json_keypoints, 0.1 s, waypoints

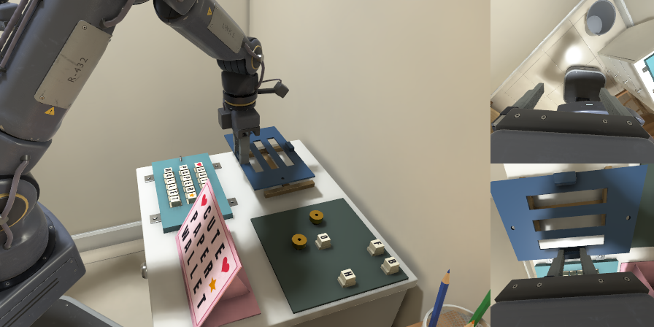R 483 -359 789, 0 -1 -100, -70 -71 1, 29. L 368 168 958, 0 0 -100, 0 -100 0, 110. Base. Camera -94 -667 1226, 72 37 -58, 46 -89 -1
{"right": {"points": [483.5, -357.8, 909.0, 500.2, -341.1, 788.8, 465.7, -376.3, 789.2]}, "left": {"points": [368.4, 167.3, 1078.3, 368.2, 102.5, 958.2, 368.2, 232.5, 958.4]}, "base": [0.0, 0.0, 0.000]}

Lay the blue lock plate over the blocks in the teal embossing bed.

{"right": {"points": [430.3, -307.9, 912.1, 441.8, -295.4, 792.0, 417.6, -320.5, 792.1]}, "left": {"points": [368.2, 167.3, 1078.4, 368.1, 102.4, 958.3, 368.1, 232.4, 958.4]}}
